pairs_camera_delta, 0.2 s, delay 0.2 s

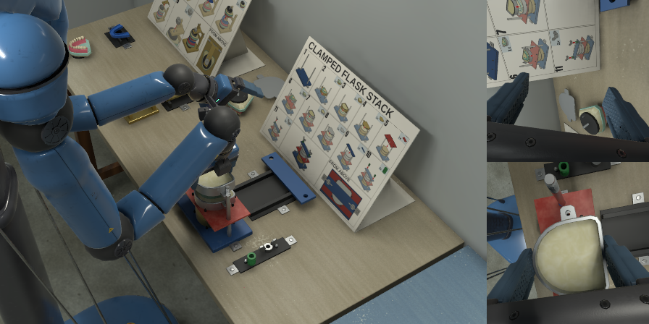R -77 29 1656, -15 47 87, 85 -39 36, 84. L 3 -147 1848, 70 21 68, -65 58 49, 94. Base. Camera 2174, -1 -70 -71

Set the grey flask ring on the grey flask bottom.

R: position x=+1 y=+8 z=+7 rotation rx=-0.4 ry=+0.3 rz=-0.3 grip=-11 | L: position x=+0 y=+0 z=+0 | base forward=+0 left=+0 turn_left=+0.0
